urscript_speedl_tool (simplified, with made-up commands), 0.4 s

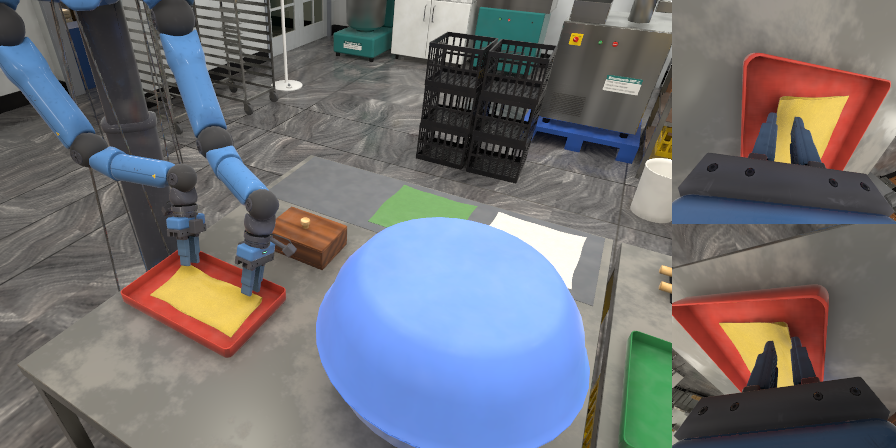R -392 805 964, 4 91 -41, 47 34 81, 22. L -209 806 856, -17 94 -29, -48 -34 -81, 22. Base. Camera 846, 0 58 82, 100 -1 0

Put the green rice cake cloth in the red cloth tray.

right: speedl(in_tool([-0.029, -0.008, -0.114, -0.10, -0.01, 0.03]), a=5)
right: rq_move(167)
left: speedl(in_tool([-0.002, 0.009, -0.117, 0.08, 0.01, 0.00]), a=5)
left: rq_move(168)
set_base([0.000, 0.000, 0.000])
